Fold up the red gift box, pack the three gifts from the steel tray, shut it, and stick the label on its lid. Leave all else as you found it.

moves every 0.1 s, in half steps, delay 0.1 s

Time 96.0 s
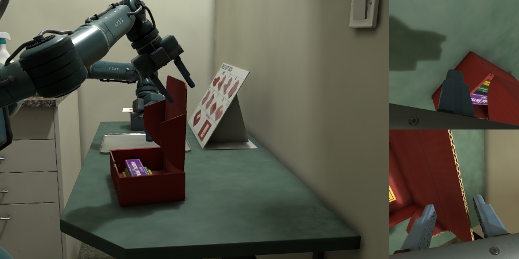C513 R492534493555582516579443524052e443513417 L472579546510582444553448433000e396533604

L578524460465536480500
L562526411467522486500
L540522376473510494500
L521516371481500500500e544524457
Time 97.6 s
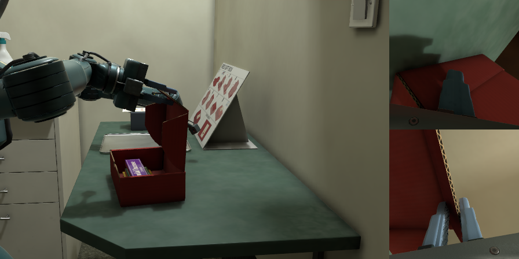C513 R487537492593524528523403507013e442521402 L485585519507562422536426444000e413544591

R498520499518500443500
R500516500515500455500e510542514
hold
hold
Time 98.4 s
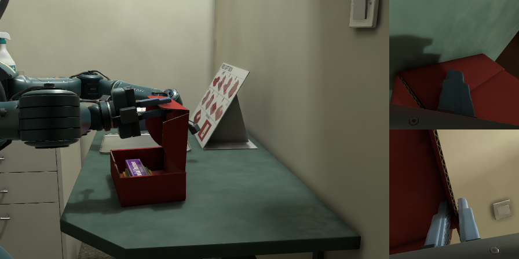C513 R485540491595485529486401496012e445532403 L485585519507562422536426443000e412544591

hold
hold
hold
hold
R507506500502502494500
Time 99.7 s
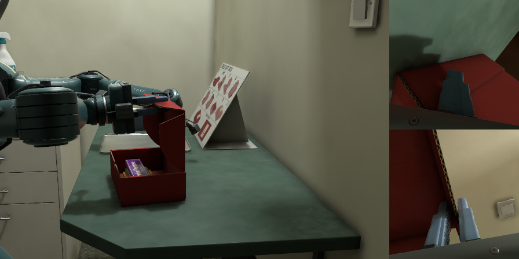C513 R482538490596498528498400500014e444528401 L485585519507562422536426444000e413544591

R475436494483500556507e494474501
R479438503484498551500
R485456512487498542500
R489466517489500536500
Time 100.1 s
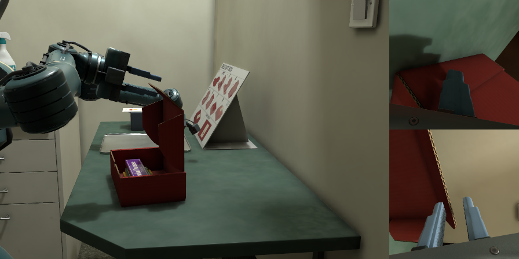C513 R478528489591531527530405509025e443523402 L485585519507562422536426443000e413544591

R493468519490500534506
R502476530490500534500
R515486543490500534500
R520494551490500534500
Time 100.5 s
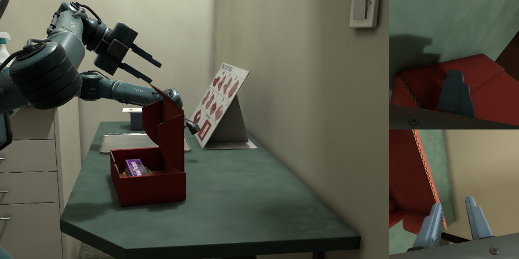C513 R477521495578558523556419517031e443514414 L485585519507562422536426443000e413544591

R521498552492500535509
R521522559489502543500
R521548566485502550500
R513542549489500536500
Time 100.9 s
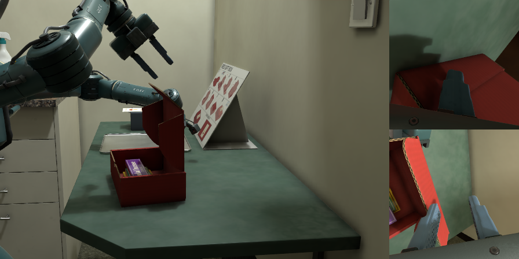C513 R481524507557580517577441523040e442513433 L485585519507563422536426443000e413544591

R507518519496500514500
hold
hold
hold
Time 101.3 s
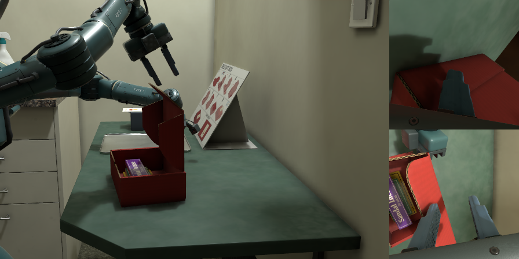C513 R483528511547587514583451525040e442513438 L485585519507563422536426443000e413544591

R500500500
R489508495498500511514
R466528490490500534500e497498512 L499500502500498500500
R446544484486500548521e494492513
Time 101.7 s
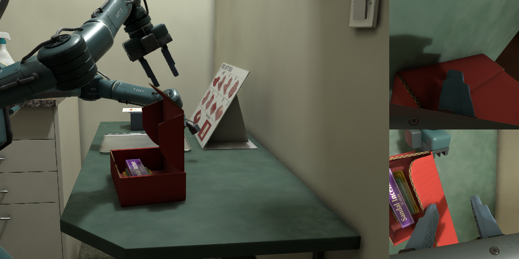C513 R481529510542590513586456525049e442513438 L485585519507562422536426444000e413544591

R438554481486500548500e497492501
R436562480488500540507e503500488
R441570481489500531500e507506478
R446574484493500522500e511520472
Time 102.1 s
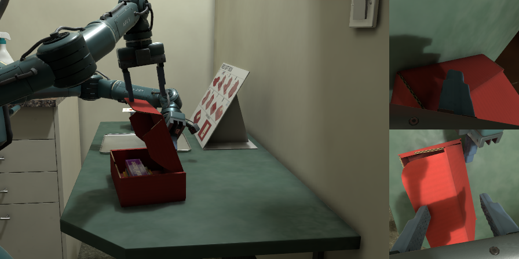C513 R467543506509600503595490528069e442513436 L485585520507562422537426444000e412544592

R452574486497500508500e514528467
R458576487502500494500
R470576490505500482500
R484570495507500474497
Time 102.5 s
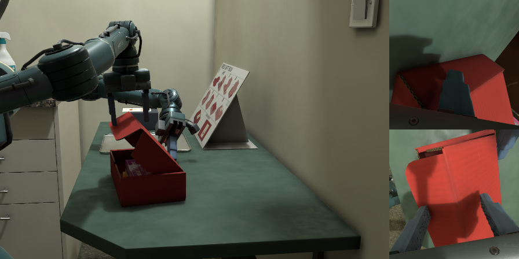C513 R458557504509600503595490528070e444517431 L485585520507562422536426444000e412544592

R501558498508500472500
R512544503506500480500
R523532505500500496500
R525522506498500503500
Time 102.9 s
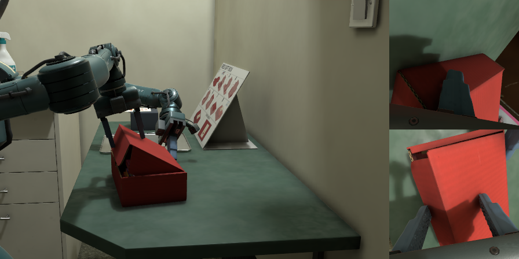C513 R458568504524597507593475527067e446522425 L485585520507562422536426444000e412544592

hold
R508502503500500500500
R506500502501500498497
R506500502501500498508
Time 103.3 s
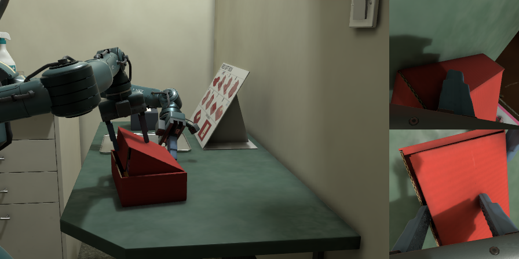C513 R460570504522597506593477528065e446524426 L485585520507562422536426444000e412544592

hold
hold
R504506500500500500500
R504512500
R499520497501500498500
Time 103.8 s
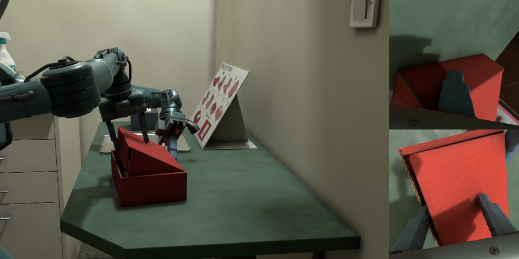C513 R460570504522597506593477528066e446524426 L485585520508563422536426444000e412544592

R495524497500500496511e501504491
R491522496e500500496
R489514495499502502519 L502498508502500501500
R486510496498502506500 L511486553512494503500
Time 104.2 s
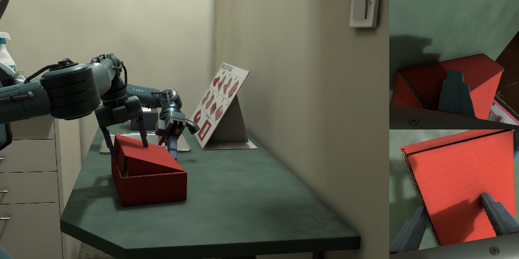C513 R458574504525597507593474528082e447524425 L485585520507563422536426444000e412543592

R486512496497500508510 L521470604525484506500
R484520495495500511500 L512454632535476508500
R484526495496500514500 L499448635543470511510
R486524496496500517500 L488448626543458511507e455428528
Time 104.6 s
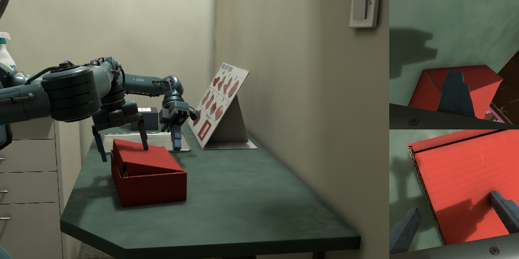C513 R456577503519598505594480527096e447527425 L488578541513577437547439436000e407533596

R494516498497500515500 L481450614541448507511
R497510501496500509500 L478456600536442504500
R499502502 L479464589531440501517
R497492501 L475468586527438498500
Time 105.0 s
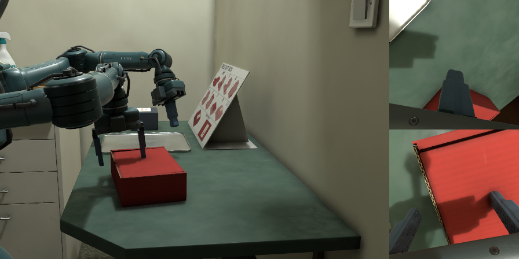C513 R454579502512599503595488528097e447528426 L484568564527591468573459445006e395522602

R496478495500500500486 L466470590527438496511
R497454479502500497500 L448474600521444490500
R500438460502500494477 L432484609513454484500
R511438450 L419496610504470479500
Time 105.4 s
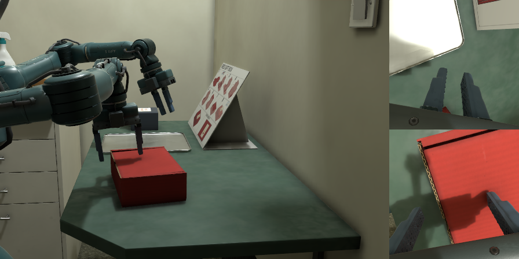C513 R454573499513599504595487528078e447525421 L475562584539592497588461473021e379522610

R526448448501500498482 L414506607496482476503
R556468446501500503500e492488454 L413508606495488475500
R582484443498500506484 L411510604495488475500
R601498444496500509500 L412508603496488473500
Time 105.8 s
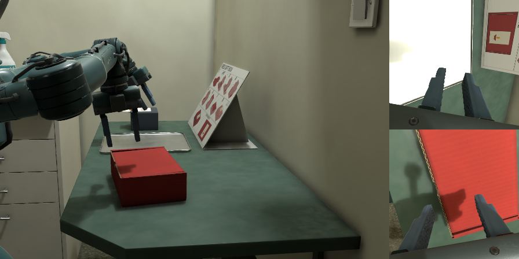C513 R459564490514599504595485528056e445522413 L459563604553585502584448485024e358534616

R602504449496500509500 L413508606495488475500e394596479
R566504469 L413508606495488475500
R524502489 L413508606495488475504
L410508606497486475500e435572460
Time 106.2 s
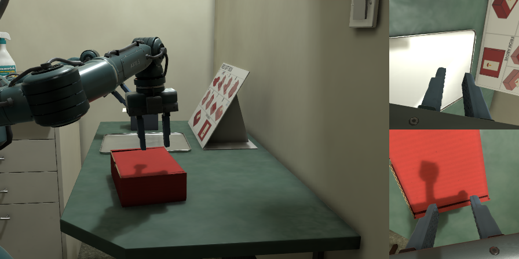C513 R478564479507600503596492528044e445524410 L438564629570571505572430496024e331558610

L409508608497486475505e451564461
L412508607495488475500e465554466
L423512605495488475500e481542474
L470538588497490479500e502528489
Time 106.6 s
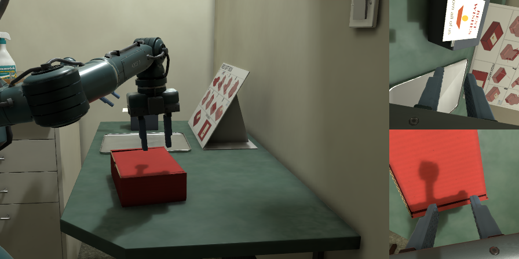C513 R478564479508600502596492528044e445524410 L421565649580559509559419503029e324567604

L519558567499492487500e519514503
L528544537499496494500
L513516513
hold
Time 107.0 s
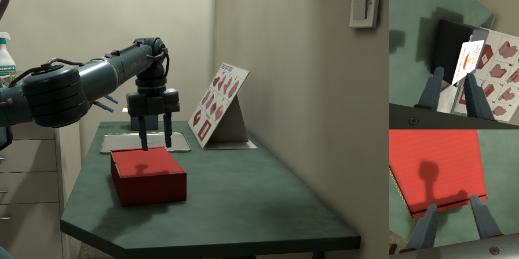C513 R478564480508600502596492528044e445524410 L420574664586550513549413508029e326571603

hold
hold
hold
L503500499
hold
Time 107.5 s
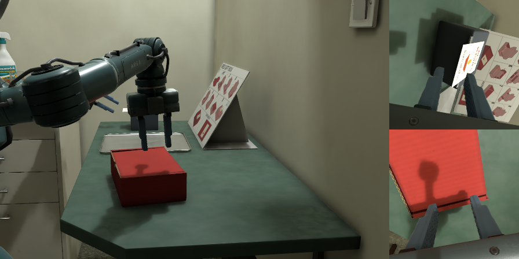C513 R478564479508600502596492528044e445524410 L420574664585550513550414508029e326571603

L501500498
hold
hold
hold
L520504506500502500500
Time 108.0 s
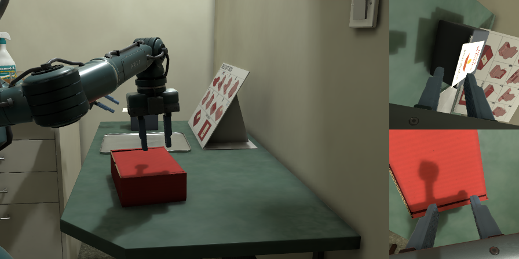C513 R478564479508600502596492528044e445524410 L420574664585550513550414508029e326571603

L538510511
L547508512
L541506507
L524502504
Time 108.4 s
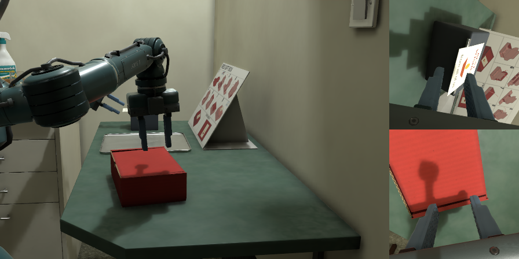C513 R478564479508600502596492528044e445524410 L428576666586550512550414507029e331567607

hold
hold
L500500500500500500471
hold
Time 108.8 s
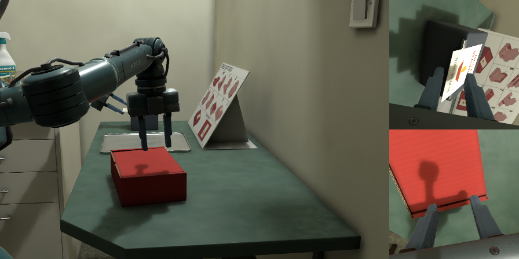C513 R478564479508600502596492528044e445524410 L430576666586550512550414507028e331567607

hold
hold
hold
hold
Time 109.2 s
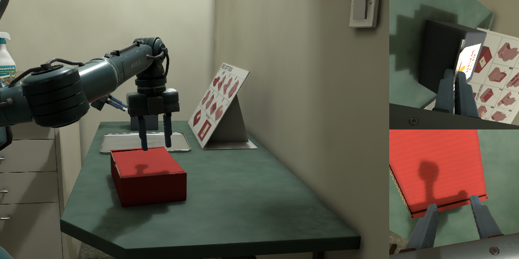C513 R478564479508600502596492528044e445524410 L431574666587549513548413507000e332567608

hold
hold
L496496500e503496502
L495470497e506488506
